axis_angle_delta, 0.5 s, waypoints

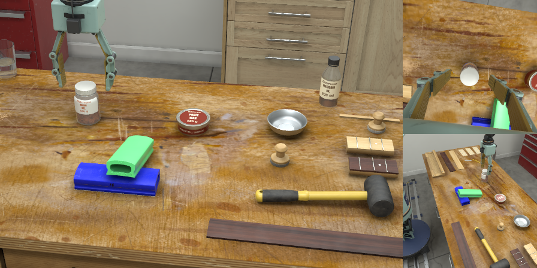R 880 -104 126, 0 0 -100, 0 -100 0, 118. Camera -666 -592 1019, 83 9 -56, 12 -99 1

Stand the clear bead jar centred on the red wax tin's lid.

position: 0.0 0.0 -5.7; rotation: -0.47 -0.03 0.88 0.3; gripper: 9.6
